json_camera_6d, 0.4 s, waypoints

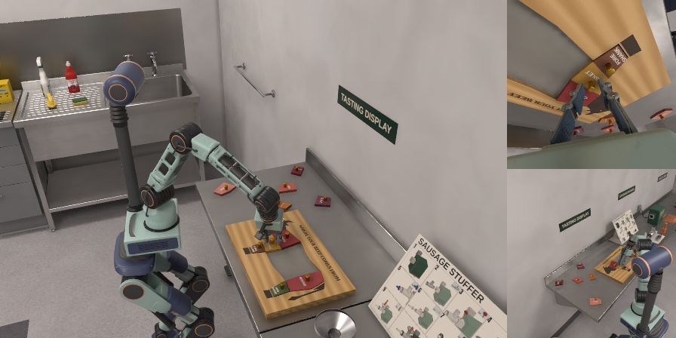R 71 264 1691, 10 59 80, -98 -9 19, 34. Base. Camera 1142, -2 -86 -50
{"arm": {"position": [0.071, 0.264, 1.691], "rotation": [-0.181, 0.805, -0.565, -0.978, -0.088, 0.187], "gripper": 0.034}, "base": [0.000, 0.000, 0.000]}

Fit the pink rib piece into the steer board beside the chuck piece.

{"arm": {"position": [0.071, 0.259, 1.688], "rotation": [-0.181, 0.805, -0.565, -0.978, -0.089, 0.187], "gripper": 0.034}, "base": [0.000, 0.000, 0.000]}
